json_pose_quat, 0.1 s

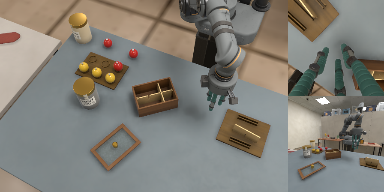R 553 143 148, 0 -1 -100, 100 -2 0, 37. Base. Camera 1154 185 1142, -44 -27 -86, -45 89 -5
{"arm": {"position": [0.553, 0.143, 0.148], "rotation": [0.003, 0.714, 0.700, -0.002], "gripper": 0.037}, "base": [0.000, 0.000, 0.000]}

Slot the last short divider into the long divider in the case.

{"arm": {"position": [0.558, 0.194, 0.141], "rotation": [0.001, 0.729, 0.684, 0.002]}}
